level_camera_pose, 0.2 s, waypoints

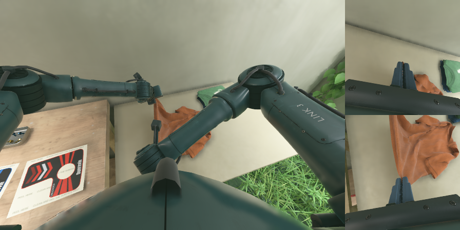R -46 448 229, -1 83 56, 97 -12 20, 3. L -98 446 529, 5 72 69, 95 -25 18, 4. Base. Head -2 48. Camera 598, 0 74 67, 100 0 0
R488612307499583556597488520003 L475612382505572569595475518004 B500500500 E500500

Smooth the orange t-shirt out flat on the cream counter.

R491607308499583556597487521001 L478607383507571570594473518006 E500499
